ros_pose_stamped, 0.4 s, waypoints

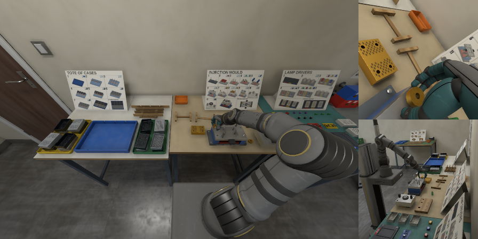R 486 -69 91, -2 0 -100, 97 24 -2, 34, tips 12 17 104, 20 63 106, 5 63 105. Base. Head 0 48. Camera 18 158 675, 67 0 -74, 0 -100 0
pose: {position: {x: 0.4861, y: -0.0687, z: 0.0908}, orientation: {x: -0.616, y: -0.788, z: 0.008, w: 0.010}}
gripper: {position: 0.0338}
thumb: {thumb_x: 0.0120, thumb_y: 0.0166, thumb_z: 0.1041}
index: {index_x: 0.0204, index_y: 0.0629, index_z: 0.1056}
middle: {middle_x: 0.0051, middle_y: 0.0630, middle_z: 0.1053}
base: {forward: 0.0000, left: 0.0000, turn_left: 0.000}
head: {pan: 0.000, tilt: 0.837}

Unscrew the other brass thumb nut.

pose: {position: {x: 0.4866, y: -0.0681, z: 0.0939}, orientation: {x: -0.815, y: -0.580, z: 0.005, w: 0.004}}
gripper: {position: 0.0345}
thumb: {thumb_x: 0.0119, thumb_y: 0.0161, thumb_z: 0.1041}
index: {index_x: 0.0196, index_y: 0.0636, index_z: 0.1056}
middle: {middle_x: 0.0050, middle_y: 0.0631, middle_z: 0.1055}
head: {pan: 0.002, tilt: 0.839}
